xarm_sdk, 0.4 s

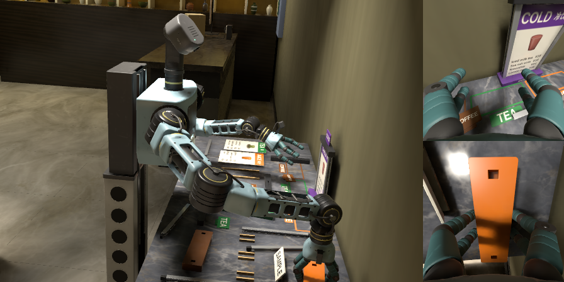R 525 -391 28, 0 0 -100, 99 -12 0, 51, tips 19 -33 130, 19 34 131, -19 34 131, -19 -33 131. L 513 277 141, 87 -27 -41, -29 -96 0, 92, tips 19 54 131, 19 -54 131, -19 -53 132, -19 54 131. Base. Camera 310 -1424 782, -8 94 -34, 99 10 5
right.set_servo_cartesian([525.2, -391.0, 28.0, -179.9, 0.1, 83.2])
right.set_gripper_position(390)
right.move_thumb(18.6, -33.2, 130.3)
right.move_index(18.6, 34.2, 130.9)
right.move_middle(-18.6, 34.2, 130.9)
right.move_ring(-18.6, -33.3, 130.8)
left.set_servo_cartesian([513.3, 277.4, 141.0, 179.6, -66.1, -16.7])
left.set_gripper_position(701)
left.move_thumb(18.6, 54.1, 131.1)
left.move_index(18.6, -54.2, 131.3)
left.move_middle(-18.6, -53.3, 131.6)
left.move_ring(-18.6, 54.3, 130.9)
base.move(0.0, 0.0, 0.0)

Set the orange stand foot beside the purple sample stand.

right.set_servo_cartesian([524.7, -391.2, 58.2, -180.0, 0.1, 83.1])
right.set_gripper_position(279)
right.move_thumb(18.6, -8.8, 123.1)
right.move_index(18.6, -6.1, 115.0)
right.move_middle(-18.6, -5.0, 116.3)
right.move_ring(-18.6, 3.8, 116.2)
left.set_servo_cartesian([512.3, 277.8, 141.3, 179.4, -66.1, -16.5])
left.set_gripper_position(700)
left.move_thumb(18.6, 53.6, 131.0)
left.move_index(18.6, -54.1, 131.3)
left.move_middle(-18.6, -53.7, 131.6)
left.move_ring(-18.6, 54.6, 130.8)
base.move(-0.2, 0.0, 0.0)
